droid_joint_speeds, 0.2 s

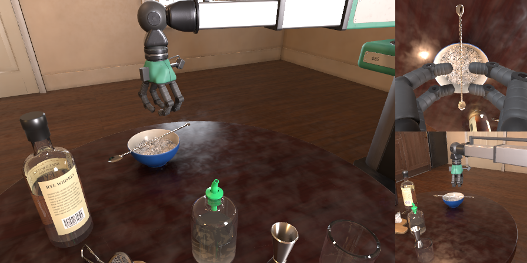R joints 11 163 183 0 -90 -125, 861 -156 146, 0 0 -100, -40 92 0, 21, tips 18 -18 130, 18 18 130, -18 18 130, -18 -18 130. Torso joints 512. Camera 1035 507 444, -34 -81 -47, -92 40 -2

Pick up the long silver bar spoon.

[0.00, 0.000, 0.000, 0.00, 0.00, 0.00, 0.83, 0.000, 0.000, 0.000, 0.000, 0.000, 0.000, 0.000, 0.000, 0.000, 0.000, 0.000, 0.000, -0.101]
